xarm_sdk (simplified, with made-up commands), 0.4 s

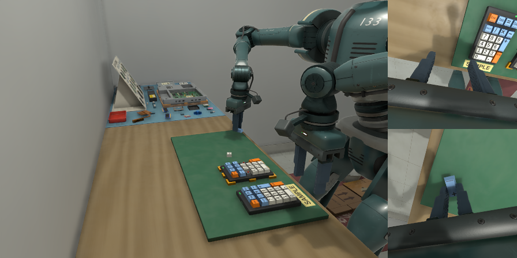R 332 -260 64, 3 -4 -100, 80 60 0, 16. L 371 234 135, 0 0 -100, -1 -100 0, 60. Base. Camera 709 652 447, -20 -91 -37, -97 23 -3
right.set_servo_cartesian([331.9, -260.3, 64.0, 180.0, 2.7, 127.0])
right.set_gripper_position(120)
left.set_servo_cartesian([371.5, 234.5, 135.0, -179.9, 0.0, -0.4])
left.set_gripper_position(464)
base.move(0.0, 0.0, 0.0)

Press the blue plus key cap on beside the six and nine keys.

right.set_servo_cartesian([365.9, -157.1, 70.2, 180.2, 2.7, 152.2])
right.set_gripper_position(83)
left.set_servo_cartesian([371.7, 234.7, 134.5, -179.9, 0.1, -0.4])
base.move(0.1, 0.0, 0.0)
